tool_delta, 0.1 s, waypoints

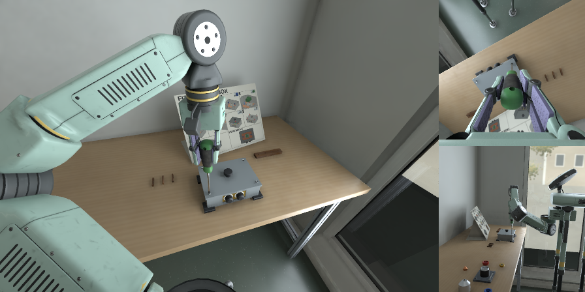R -33 259 300, 0 100 0, -98 0 19, 30. Base. Head -16 37. Camera 491, 0 61 79, 100 0 0

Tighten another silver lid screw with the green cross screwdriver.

R500498492500500453470 B500500500 E500500
